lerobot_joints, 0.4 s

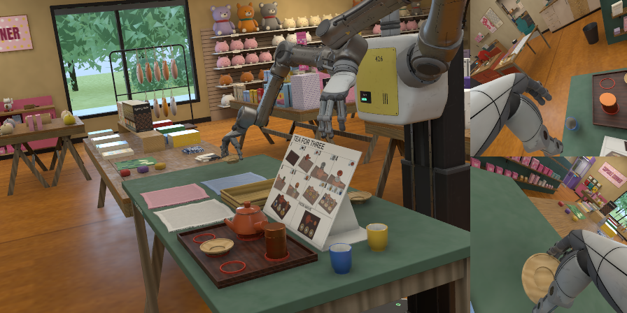R joints 22 102 -91 85 16 -19 138, 351 -844 73, 2 -2 -100, 43 -90 3, 95, tips 9 -6 134, 24 105 137, 6 105 135, -11 103 131. L joints 124 78 -114 134 -104 80 -65, 464 271 353, 1 0 -100, -80 -59 -1, 77, tips 11 -4 134, 26 -97 135, 7 -98 135, -11 -43 71. Torso joints 790. Base. Camera 1157 1382 593, -34 -92 -21, -92 37 -11
{"right_j1.pos": 22.5, "right_j2.pos": 101.9, "right_j3.pos": -90.6, "right_j4.pos": 85.2, "right_j5.pos": 15.9, "right_j6.pos": -19.1, "right_j7.pos": 138.0, "right_grip.pos": 91, "right_thumb_x.pos": 9.4, "right_thumb_y.pos": -5.7, "right_thumb_z.pos": 133.7, "right_index_x.pos": 24.5, "right_index_y.pos": 104.8, "right_index_z.pos": 137.0, "right_middle_x.pos": 6.5, "right_middle_y.pos": 105.3, "right_middle_z.pos": 135.1, "right_ring_x.pos": -11.1, "right_ring_y.pos": 102.9, "right_ring_z.pos": 131.2, "left_j1.pos": 123.8, "left_j2.pos": 78.1, "left_j3.pos": -113.7, "left_j4.pos": 134.3, "left_j5.pos": -104.5, "left_j6.pos": 80.2, "left_j7.pos": -65.4, "left_grip.pos": 74, "left_thumb_x.pos": 11.0, "left_thumb_y.pos": -4.4, "left_thumb_z.pos": 134.1, "left_index_x.pos": 26.1, "left_index_y.pos": -97.4, "left_index_z.pos": 135.3, "left_middle_x.pos": 6.5, "left_middle_y.pos": -97.6, "left_middle_z.pos": 135.1, "left_ring_x.pos": -10.6, "left_ring_y.pos": -43.4, "left_ring_z.pos": 71.3, "t1.pos": 790.2, "forward.pos": 0.0, "left.pos": 0.0, "turn_left.pos": 0.0}

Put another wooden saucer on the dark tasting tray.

{"right_j1.pos": 25.9, "right_j2.pos": 104.5, "right_j3.pos": -88.9, "right_j4.pos": 94.3, "right_j5.pos": 15.2, "right_j6.pos": -22.7, "right_j7.pos": 131.2, "right_grip.pos": 77, "right_thumb_x.pos": 8.4, "right_thumb_y.pos": 1.2, "right_thumb_z.pos": 134.7, "right_index_x.pos": 24.7, "right_index_y.pos": 107.1, "right_index_z.pos": 136.0, "right_middle_x.pos": 6.5, "right_middle_y.pos": 101.4, "right_middle_z.pos": 135.1, "right_ring_x.pos": -11.2, "right_ring_y.pos": 103.6, "right_ring_z.pos": 131.2, "left_j1.pos": 123.8, "left_j2.pos": 78.1, "left_j3.pos": -113.7, "left_j4.pos": 134.2, "left_j5.pos": -104.4, "left_j6.pos": 80.2, "left_j7.pos": -65.4, "left_grip.pos": 74, "left_thumb_x.pos": 10.9, "left_thumb_y.pos": -4.7, "left_thumb_z.pos": 134.1, "left_index_x.pos": 26.1, "left_index_y.pos": -97.5, "left_index_z.pos": 135.3, "left_middle_x.pos": 7.0, "left_middle_y.pos": -96.9, "left_middle_z.pos": 135.1, "left_ring_x.pos": -10.6, "left_ring_y.pos": -43.4, "left_ring_z.pos": 71.4, "t1.pos": 790.2, "forward.pos": 0.2, "left.pos": 0.0, "turn_left.pos": 0.0}
